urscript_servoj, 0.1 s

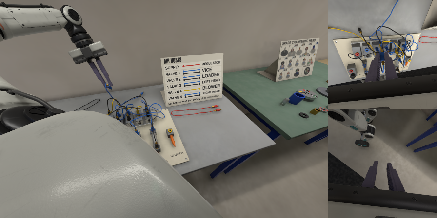R joints 104 106 -86 109 113 -105 99, 270 -461 195, 0 34 -94, 100 0 0, 27. L joints 39 116 -47 84 132 -95 -136, 259 569 220, 4 -38 -92, 92 -34 18, 12. Torso joints 337. Base. Head 45 45. Camera 127 57 509, 50 50 -71, 71 -71 0
servoj([1.8090, 1.8574, -1.4968, 1.9063, 1.9676, -1.8396, 1.7242]) # right
rq_move(202) # right
servoj([0.6775, 2.0242, -0.8193, 1.4625, 2.3016, -1.6494, -2.3749]) # left
rq_move(230) # left
set_torso([0.337])
set_base([0.000, 0.000, 0.0000])
set_head([0.7852, 0.7869])

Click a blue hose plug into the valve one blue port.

servoj([1.8082, 1.8573, -1.4982, 1.9078, 1.9662, -1.8375, 1.7249]) # right
servoj([0.6522, 1.9861, -0.9836, 1.4007, 2.4144, -1.7386, -2.4105]) # left
rq_move(255) # left
set_torso([0.338])
set_base([0.000, 0.000, -0.0003])
